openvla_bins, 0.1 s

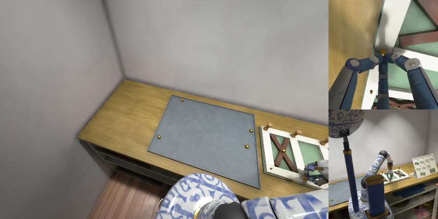R 694 320 655, 0 63 78, 56 -64 52, 3, tips 0 -9 147, 9 5 147, -9 5 147. Base. Camera 775, 0 -63 -78

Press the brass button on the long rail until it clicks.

128 129 129 128 128 128 0 128 129 128 127 127 128 129 128 128 128 128 128
